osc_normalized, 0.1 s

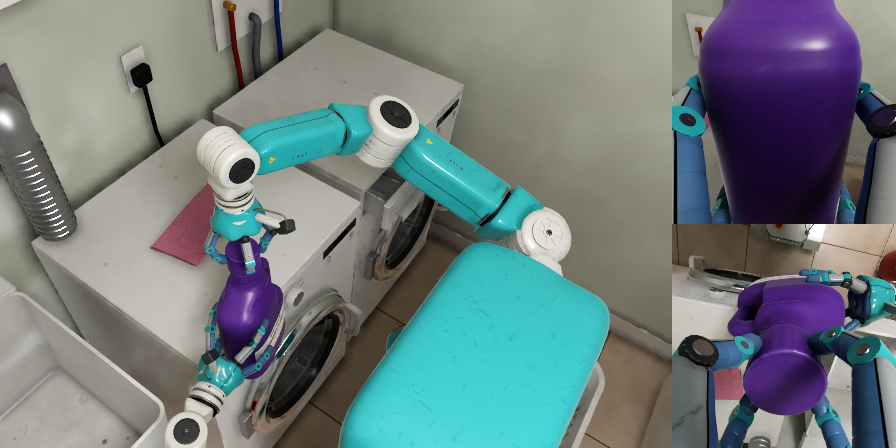R 432 26 1200, -2 0 -100, 55 83 -1, 50, tips 0 -31 123, 32 0 123, 0 33 123, -32 0 122. L 415 68 1021, 26 -96 1, -68 -18 71, 112, tips 0 60 125, 66 0 125, 0 -65 124, -66 0 124. Camera -22 452 1983, 35 -55 -76, -82 -57 4

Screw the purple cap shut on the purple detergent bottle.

[0.002, -0.004, -0.025, 0.000, 0.000, 0.000, 0.43, 0.000, 0.000, 0.000, 0.000, 0.000, 0.000, 0.000, 0.000, 0.000, 0.000, 0.000, 0.000, 0.000, 0.000, 0.000, 0.000, 0.000, 0.000, -0.54, 0.000, 0.000, 0.000, 0.000, 0.000, 0.000, 0.000, 0.000, 0.000, 0.000, 0.000, 0.000]
